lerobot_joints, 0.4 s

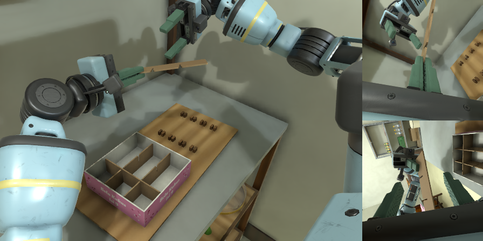R joints 90 22 -44 58 -61 87 19, 595 -78 325, -18 92 -36, 13 -34 -93, 70. L joints 64 27 -34 92 110 -54 53, 560 42 293, 17 -98 -8, -30 3 -95, 2. Torso joints 462. Base. Camera 140 345 559, 54 -58 -61, -70 -71 6
{"right_j1.pos": 89.7, "right_j2.pos": 22.0, "right_j3.pos": -44.1, "right_j4.pos": 58.4, "right_j5.pos": -61.1, "right_j6.pos": 87.2, "right_j7.pos": 18.9, "right_grip.pos": 63, "left_j1.pos": 63.8, "left_j2.pos": 27.1, "left_j3.pos": -33.6, "left_j4.pos": 91.7, "left_j5.pos": 109.7, "left_j6.pos": -54.0, "left_j7.pos": 52.8, "left_grip.pos": 2, "t1.pos": 462.0, "forward.pos": 0.0, "left.pos": 0.0, "turn_left.pos": 0.0}

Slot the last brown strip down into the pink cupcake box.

{"right_j1.pos": 88.1, "right_j2.pos": 21.4, "right_j3.pos": -42.7, "right_j4.pos": 59.6, "right_j5.pos": -58.1, "right_j6.pos": 87.2, "right_j7.pos": 20.5, "right_grip.pos": 63, "left_j1.pos": 63.0, "left_j2.pos": 26.5, "left_j3.pos": -31.2, "left_j4.pos": 91.1, "left_j5.pos": 112.3, "left_j6.pos": -56.2, "left_j7.pos": 46.8, "left_grip.pos": 0, "t1.pos": 462.1, "forward.pos": 0.0, "left.pos": 0.0, "turn_left.pos": 0.0}
